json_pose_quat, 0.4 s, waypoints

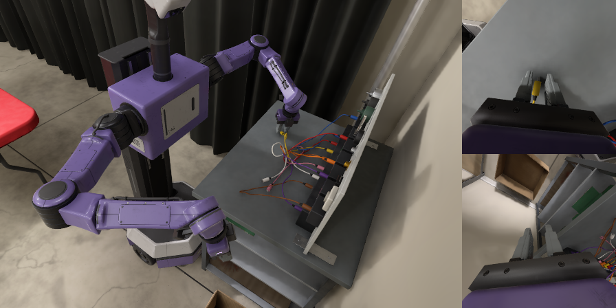R 543 -296 932, 20 21 -96, -72 70 0, 27. L 390 400 820, -13 15 -98, 76 65 0, 27. Base. Camera 700 -607 1674, -34 61 -72, 82 56 8
{"right": {"position": [0.543, -0.296, 0.932], "rotation": [0.136, -0.385, 0.911, 0.058], "gripper": 0.027}, "left": {"position": [0.390, 0.400, 0.820], "rotation": [0.092, -0.414, -0.905, -0.040], "gripper": 0.027}, "base": [0.000, 0.000, 0.000]}

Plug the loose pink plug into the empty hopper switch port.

{"right": {"position": [0.543, -0.297, 0.932]}, "left": {"position": [0.409, 0.354, 0.891], "rotation": [0.060, -0.464, -0.883, -0.030]}}
